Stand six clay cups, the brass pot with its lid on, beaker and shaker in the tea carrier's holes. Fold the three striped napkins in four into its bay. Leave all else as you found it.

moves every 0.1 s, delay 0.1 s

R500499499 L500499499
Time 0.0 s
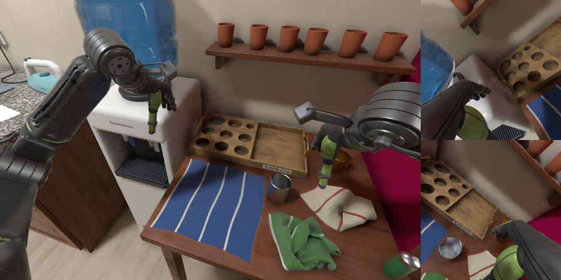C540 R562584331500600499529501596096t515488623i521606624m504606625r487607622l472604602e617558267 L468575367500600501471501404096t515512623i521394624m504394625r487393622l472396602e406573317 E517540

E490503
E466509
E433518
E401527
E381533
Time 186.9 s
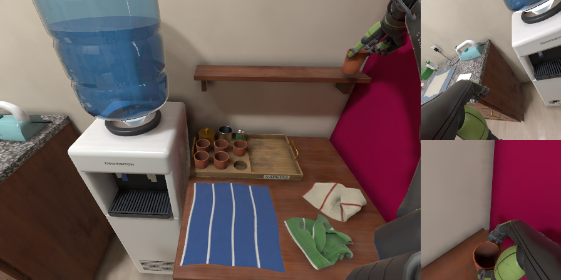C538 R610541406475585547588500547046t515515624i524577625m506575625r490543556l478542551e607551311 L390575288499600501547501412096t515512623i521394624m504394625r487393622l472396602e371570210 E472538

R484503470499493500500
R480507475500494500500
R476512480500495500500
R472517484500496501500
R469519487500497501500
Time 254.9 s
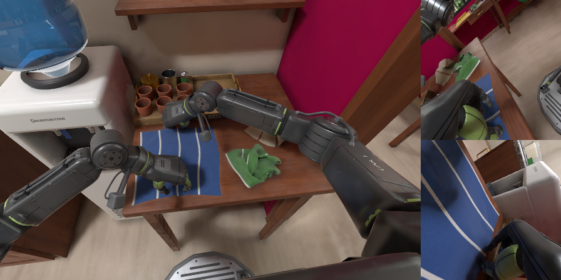C552 R470632368494590542401500487007t514531624i515563625m507543572r490540565l478539558e563585318 L476630310500600500401500487021t515478625i515427625m506457574r490460566l478461559e393600267 E492552

hold
hold
hold
hold
hold
L500502500t500502500
Li500501500
hold
hold
L500501499
hold
L500502499
hold
hold
Lt500501500
hold
hold
hold
hold
hold
Li500500499
hold
hold
Li500499500
Li500500501
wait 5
Lt500500501i500499500
hold
Li499499500
hold
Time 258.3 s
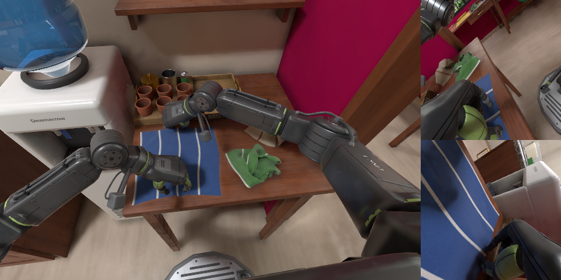C552 R470632368494590542401500487007t514531624i515563625m507543572r490540565l478539558e563585318 L476630310500600500401500487021t515478625i515427625m506457574r490460566l478461559e393600267 E492552

L500501499t500501500
hold
hold
hold
L500502500i500501500
Lt500502500i501501500
hold
hold
L500501499
hold
L500502499
hold
hold
Li499500500
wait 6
L500499499
hold
hold
L501499500t500499500
Lt500503500i500497500
hold
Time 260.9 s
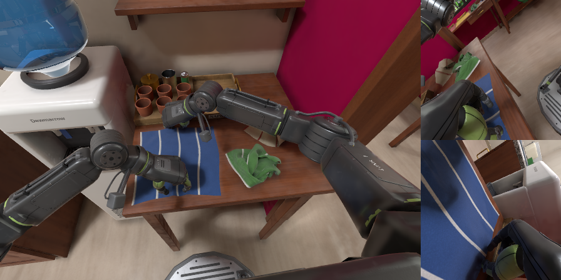C552 R470632368494590542401500487007t514531624i515563625m507543572r490540565l478539558e563585318 L476630310500600500401500487023t515480625i515427625m506457574r490460566l478461559e393600267 E492552

Lt500504500
hold
Lt501500500
Lt500499500
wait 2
L500500499t500494500i500505500
L500501499
L501502499i500505500
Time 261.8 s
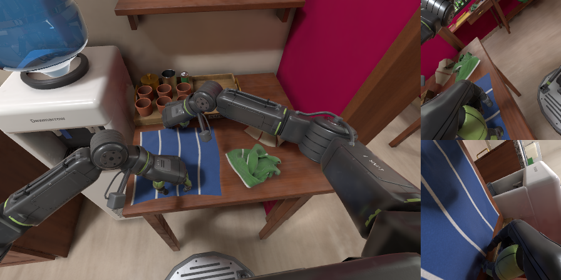C552 R470632368494590542401500487007t514531624i515563625m507543572r490540565l478539558e563585318 L476630310500600500401500487022t515479625i515428625m506457574r490460566l478461559e393600267 E492552

Lt500495500i500505500
Lt500495500i500505500
Lt500495500i500506500
Lt500494500i500506500
Lt501494500i501506500
